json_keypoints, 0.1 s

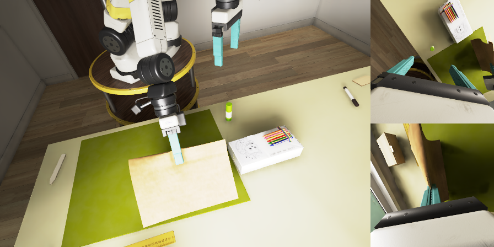R 560 -456 158, 35 -35 -87, -61 62 -49, 2. L 548 -110 315, 0 0 -100, 0 -100 0, 110. Camera 820 -700 663, -46 53 -72, 83 54 -13
{"right": {"points": [517.7, -414.8, 262.4, 566.3, -463.1, 163.3, 552.9, -449.6, 152.5]}, "left": {"points": [548.5, -110.1, 435.0, 548.2, -174.9, 314.9, 548.2, -44.9, 315.1]}}

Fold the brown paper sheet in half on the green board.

{"right": {"points": [508.8, -409.1, 250.6, 557.9, -458.3, 152.2, 545.8, -446.1, 142.1]}, "left": {"points": [548.2, -110.0, 435.1, 548.1, -174.9, 315.0, 548.1, -44.9, 315.1]}}
